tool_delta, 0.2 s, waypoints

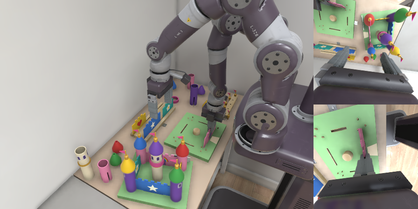R 232 707 761, -1 100 0, 86 0 -52, 3. L 0 478 635, 0 100 0, -52 0 -86, 94. Base. Camera 784, -2 59 81, 100 3 0

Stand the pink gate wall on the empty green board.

R501500500500500500521 L500500500 B500500500
